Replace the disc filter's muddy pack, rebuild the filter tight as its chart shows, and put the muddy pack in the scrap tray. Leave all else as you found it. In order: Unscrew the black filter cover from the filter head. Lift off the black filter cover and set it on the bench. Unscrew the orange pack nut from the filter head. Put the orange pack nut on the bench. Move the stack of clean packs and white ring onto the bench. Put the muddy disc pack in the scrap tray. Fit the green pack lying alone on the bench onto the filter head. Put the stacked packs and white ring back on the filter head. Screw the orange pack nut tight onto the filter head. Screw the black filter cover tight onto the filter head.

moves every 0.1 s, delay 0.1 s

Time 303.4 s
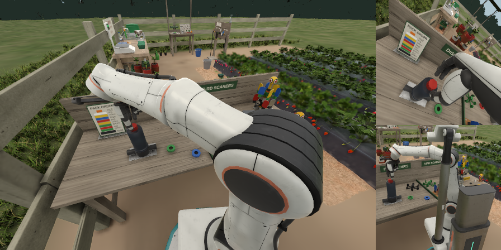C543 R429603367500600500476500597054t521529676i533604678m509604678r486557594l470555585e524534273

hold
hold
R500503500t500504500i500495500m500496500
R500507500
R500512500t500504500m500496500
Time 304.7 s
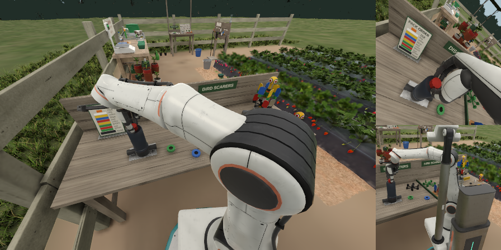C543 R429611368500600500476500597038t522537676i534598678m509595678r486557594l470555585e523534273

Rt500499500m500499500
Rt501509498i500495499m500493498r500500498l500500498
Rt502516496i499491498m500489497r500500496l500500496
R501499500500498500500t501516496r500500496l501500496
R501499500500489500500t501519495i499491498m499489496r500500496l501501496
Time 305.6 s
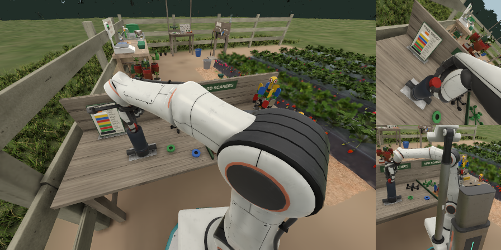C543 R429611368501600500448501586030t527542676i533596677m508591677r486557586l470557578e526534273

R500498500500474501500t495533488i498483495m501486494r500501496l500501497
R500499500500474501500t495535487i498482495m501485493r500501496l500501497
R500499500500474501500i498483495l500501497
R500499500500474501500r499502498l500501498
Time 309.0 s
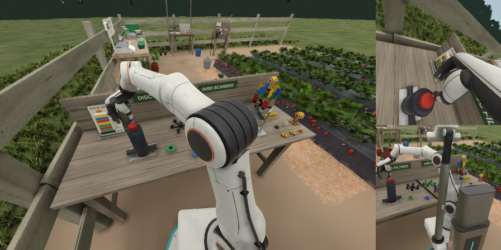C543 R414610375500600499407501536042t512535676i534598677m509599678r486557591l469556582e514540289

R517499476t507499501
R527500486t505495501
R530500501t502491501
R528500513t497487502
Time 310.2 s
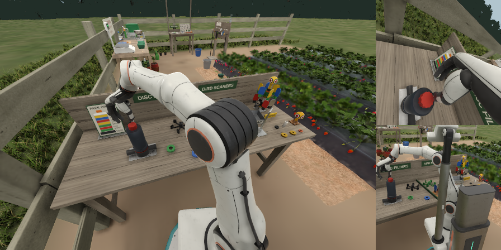C543 R414609375500600499406501535043t511534676i534598677m509599678r486557591l470556582e514540289

R517499476t508500500
R527500486t506495501
R531500500t502492502
R528500512t497488502
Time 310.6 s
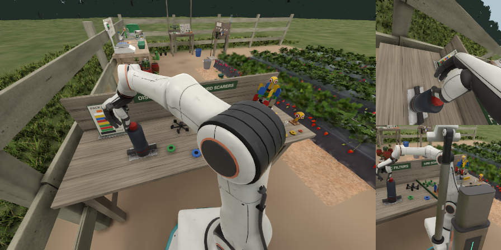C543 R417608366500600500407500536033t524545674i534598677m509599678r486557591l470556582e521536281

R518500513t493488502
R509501509t488490502
Rt487497500
Rt491501500
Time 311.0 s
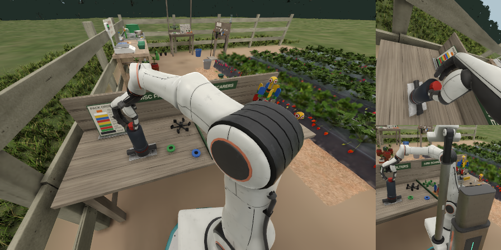C543 R426608369499600500407499536048t525529677i534598677m509599678r486557591l470556582e523535281

Rt494503499
Rt497505499
R500499502t499506499
R499498512t500507499
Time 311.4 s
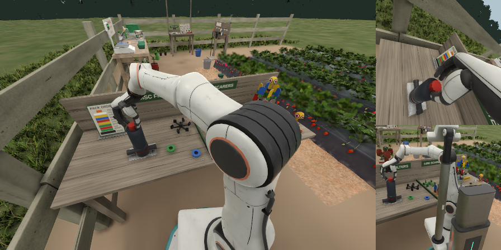C543 R426609369500600500407500536049t518528677i534598677m509599678r486557591l470556582e523535281

R496496522t501508499
R486497524t501511499
R476497517t502513498
R471498500t504512499
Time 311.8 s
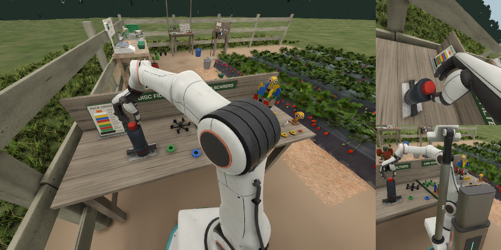C543 R424608375500600500407500536050t517527677i534598677m509599678r486557591l470556582e519538287

R472499484t505508499
R485499471t503501500
R502497466t502496501i500501501r500500501l500500501
R519497474t500494501r500500502l501500502
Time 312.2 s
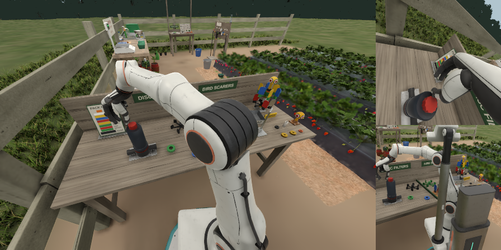C543 R413608372501600499407501536037t521540675i534598677m509599678r486557591l470556582e515539287

R530499488t500495501
R530500504
R525499515t497496500
R515499514t493495500
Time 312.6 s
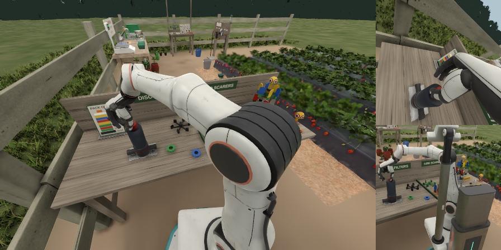C543 R421607365499600500407499536041t525537676i534599678m509599678r486557593l470556584e523535280

R507500508t490499500
Rt493503500
Rt495504499
Rt496505499
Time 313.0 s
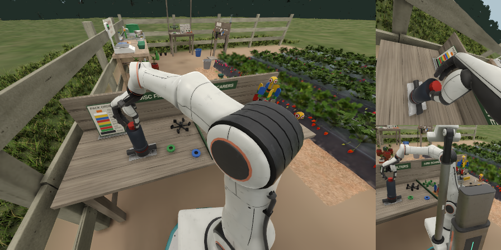C543 R426607369500600500407500536049t521529677i534599678m509599678r486557593l470556584e523535280

Rt497506499
Rt498507499
R503499501t501503499i500494499m500496500r500500501l500500501
R508498499t501502500i500494500m500495500
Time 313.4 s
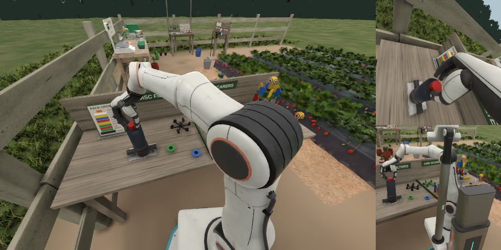C543 R426607369500600500407500536048t519529677i534599678m509599678r486557593l470556584e523535281

R510498497t501501500i500494500
R507498497t501500500i500495500m500495500
Ri500498500m500500501
Rt501508499i499495499m500496499r500500499l500500499
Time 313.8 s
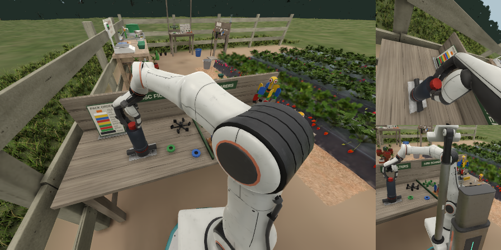C543 R429607368500600500407500536042t521531677i534594678m509595678r486557594l470556585e525535279

Rt502521496i498489497m500490496r500500496l500500496
Rt503534490i497483494m499484493l501500496
R502499499500497500500t503533488i497480493m499482492r500500496l501501496
R502497500500490500500t503534488i497479493m499480492r500500496l501501496
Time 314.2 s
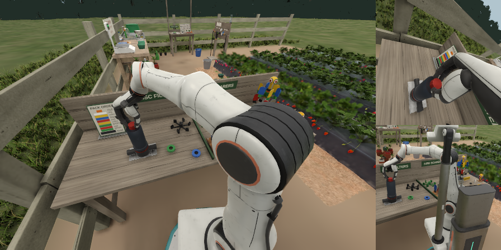C543 R429607368500600500407500536031t522540675i534592678m509594678r486557591l470556582e525535279

R502496500500484500500t503533489r500500496
R502495500500481500500r500501496l500501497
R502495500500480500500r500501496l500501497
R502495500500477500500
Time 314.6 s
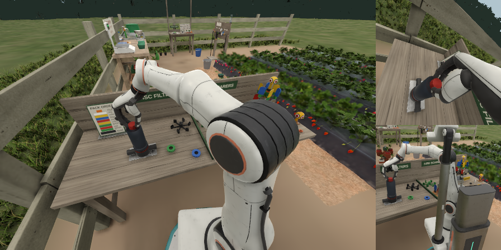C543 R429607368500600500401500516030t522541675i534592678m509593678r486557586l470557578e523536283

R502495500500474500500r499501496l500501497
R502495500499473499500
R502495500499472499500
R502495500499472500500r500502498l500501498
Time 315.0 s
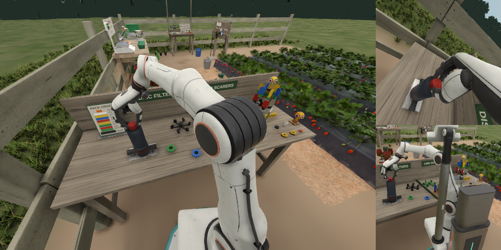C543 R429607368500600501401500484030t522541675i534592678m509593678r486558582l469558574e518540293

R502495500499472500500
R502495499499472500500
R501495499500473499500
R501495499500473499500
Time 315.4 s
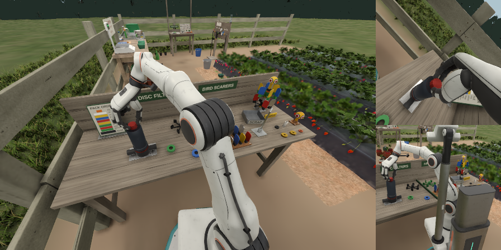C543 R429607368499600500420500440030t522541676i534591678m509593678r486560580l469559572e510549305

R502495499499477499500
R502496499499488499500
R501496499
hold
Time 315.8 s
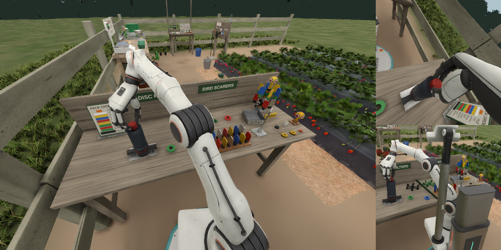C543 R429607368499600500441500419030t522541676i534591678m509593678r486560580l469559572e503558313

hold
hold
Rt501521494i498488497m500488496
R502495499t500504499i500498499m500498499
Rt500499500i500501500m500501500
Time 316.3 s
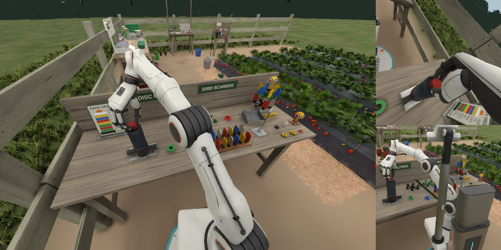C543 R429606368500600500442500419031t522540676i534592678m509593678r486560580l469559572e502559314

Rt500499500i500501500m500501500
R502497499500499500500t500498500i500502500m500501500
R501499499t500498500i500502500m500502500
Rt500493500i499507500m500506499r500499502l501498503
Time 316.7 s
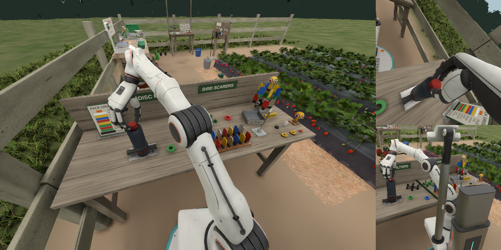C543 R429605368500600500442500419035t522538676i535594678m509596679r486560580l469559572e502559314

Rt500494500m500507499r500499505l500498505
Rm500504500r500499505l501497508
Rt500499501r500498509l501498507
Rm500499500l500500504
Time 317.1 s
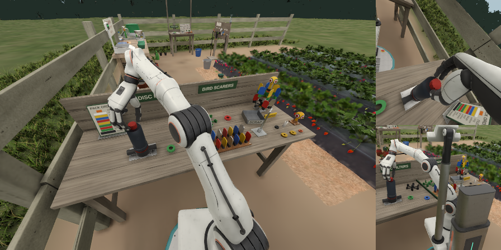C543 R429606368500600500442500418048t522532676i534600678m509602678r486559585l469556579e502559315

Rr500499507l500500502
Rr500500503l500500503
R501498499r500500502l501500502
R502498499500503500500r500500501l501500502
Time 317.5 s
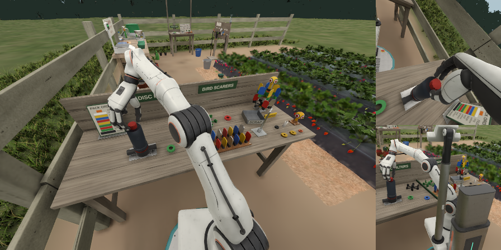C543 R429606368500600500442500418048t522532677i534601678m509601678r486557593l469556583e502559315

R502500499500509500500l501499501
R501502499500514501500
R501503499500516501500
R501502499501519501500
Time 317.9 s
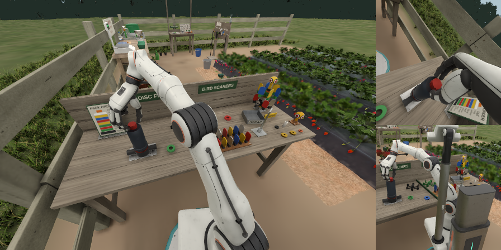C543 R429606368501600499433500426048t522532677i534601678m509601678r486557594l470555584e504555312

R502500499501525501500
R502498499501530501500
R502498499501532501500
R501498498501532501500
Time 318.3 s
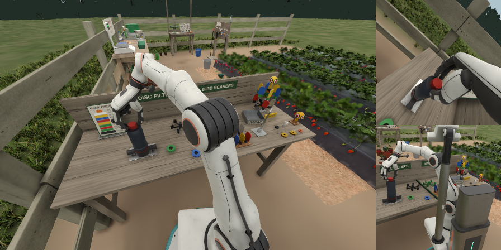C543 R429607368501600499411501455048t522532677i534601678m509601678r486557594l470555584e512546302

R501498498501533502500
R502498498502533502500
R502498499502532501500
R501498498501531501500
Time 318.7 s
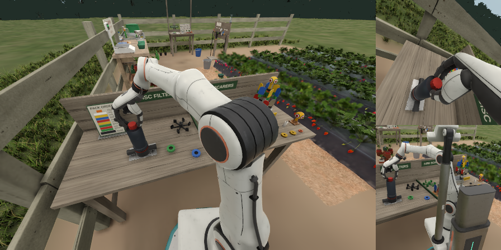C543 R429607368500600499400501508048t522532677i534601678m509601678r486557594l470555584e520538288

R500498499501531501500
R500498499502530500500
R500498498502528500500
R500498498501527500500
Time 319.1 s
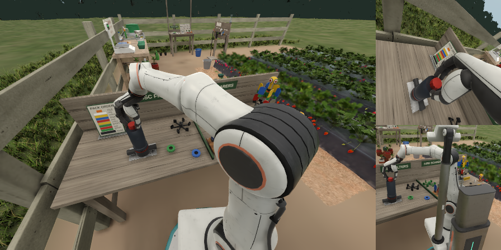C543 R429607368500600499414501551048t522532677i534601678m509601678r486557594l470555584e525534277

R501498499501526500500
R501499499501526500500
R500499499501527500500
R500498499501528499500
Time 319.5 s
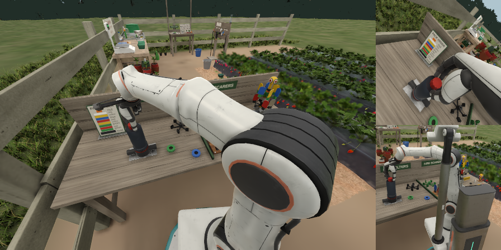C543 R429607368499600499441501581048t522532677i534601678m509601678r486557594l470555584e527533273

R500498500501527499500
R500498500501516500500
hold
R501500500501500499500
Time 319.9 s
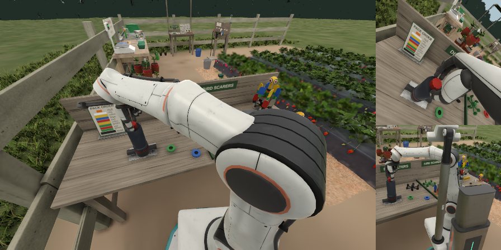C543 R428607368499600500468500595048t522532677i534601678m509601678r486557594l470555584e525534273

hold
hold
hold
Rt500505500i500495500m500496500
Rt500506500i500494500m500495500
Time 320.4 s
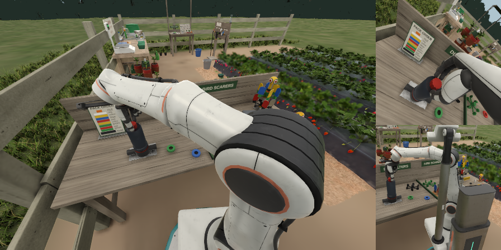C543 R428607368500600500468500595048t522532677i534601678m509601678r486557594l470555584e525534273

R501499499i500494500
Rt500505500i500494500m500495500
Rt500505500i500499500m500495500
Rt500505500m500499500
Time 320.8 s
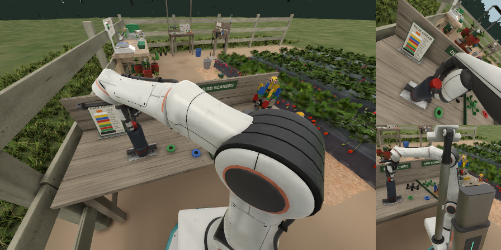C543 R428607368500600500468500595035t522539677i534594679m509596678r486557594l470555584e525534273

Rt500509497i499493498m500496498r500500499
Rt501522493i498486496m500490496r500500496l500501497
Rt502527491i498483495m500486495l501501496
Rr500500496
Rr500500496l501501496
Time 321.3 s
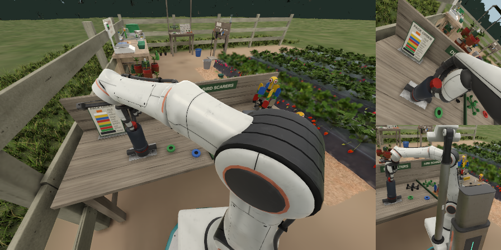C543 R428607368500600500468500595031t522541676i534593678m509594677r486557590l470556582e525534273

Rt503529491i497483496m499486495r499500496
Rt503533489i497481495m499484494r499500496l500501497
Rt503536487i497480494m499483493r500501496l500501497
R502499499499497500500t504536487r500501496l500501497
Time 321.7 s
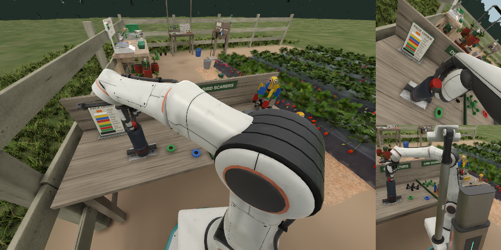C543 R428607368500600500468499595030t522541676i534593678m509594677r486557586l470557578e525534273

R502498499499490500500t504537486r500501496l500501497
R502497499500485500500i496480493m499483493r499501497l500501497
R502496499500482500500
R502495499500480500500i497479493r500502498l500501498
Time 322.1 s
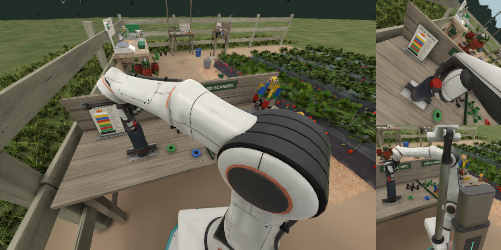C543 R428607368500600500456500590030t522542676i534593678m508594677r486558581l469558574e526533272

R502495499500477500500
R502495499500475500500
R502495499500474501500r499502499
R502495499500473501500
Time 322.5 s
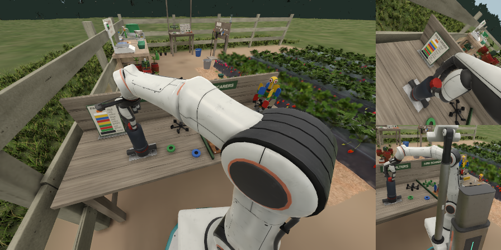C543 R429607368501600500429501570030t522542676i535593678m508594677r486560579l469560572e527533273

R502495499500472500500
R502495499500472500500
R502495499500471501500
R502495499499472500500
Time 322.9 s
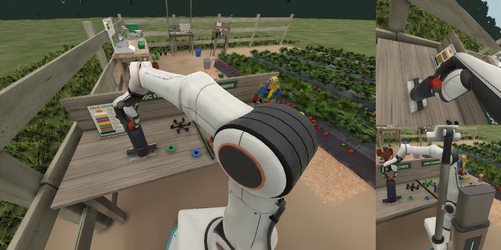C543 R429607368501600501407500536030t522542676i535593678m508594677r485561579l469560572e525534278

R501495499499472500500
R501495499499472500500
R502496499499471500500
R501496499499472500500
